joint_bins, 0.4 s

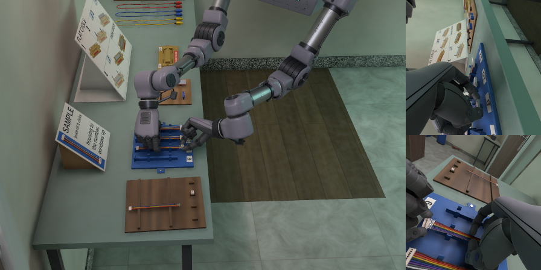R joints 45 -12 48 13 -64 -24, 681 -73 18, -9 11 -99, 86 50 -2, 0, tips 15 34 109, 22 55 111, 5 44 65, -12 42 57, -28 39 52. L joints 31 -10 68 53 -79 -129, 622 -9 29, 61 -44 -66, 46 87 -16, 5, tips 15 -33 125, 22 -61 125, 5 -44 64, -12 -42 58, -28 -40 52. Torso joints 437. Base. Camera 1659 853 1146, -62 -47 -62, -61 79 1

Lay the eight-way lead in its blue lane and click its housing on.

128 128 128 128 128 128 1 128 128 128 128 128 128 128 128 128 128 128 128 128 128 128 135 130 117 133 124 121 0 128 128 128 128 128 128 128 128 128 128 128 128 128 128 128 128 128 128 128
